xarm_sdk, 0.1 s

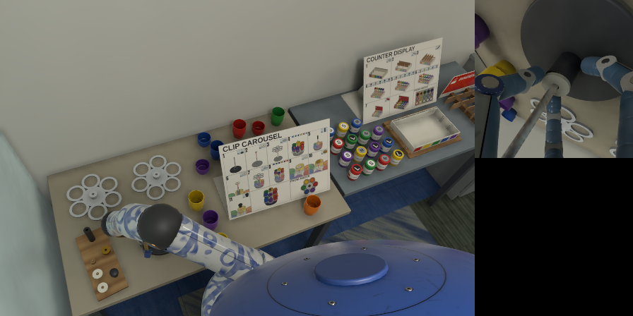R 496 81 57, 2 -52 -85, 82 50 -29, 40, tips 0 -20 146, 35 20 147, -20 11 147. Base. Camera -48 326 1298, 39 -43 -82, -67 -74 7
arm.set_servo_cartesian([495.6, 80.6, 56.8, -161.5, 25.8, 129.6])
arm.set_gripper_position(240)
arm.move_thumb(0.0, -20.4, 146.5)
arm.move_index(35.4, 20.3, 146.9)
arm.move_middle(-20.0, 11.4, 146.6)
base.move(0.0, 0.0, 0.0)

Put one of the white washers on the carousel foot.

arm.set_servo_cartesian([495.2, 87.1, 74.6, -161.4, 25.8, 129.6])
arm.set_gripper_position(267)
arm.move_thumb(0.0, -22.9, 146.5)
arm.move_index(37.9, 21.8, 146.9)
arm.move_middle(-22.4, 12.9, 146.5)
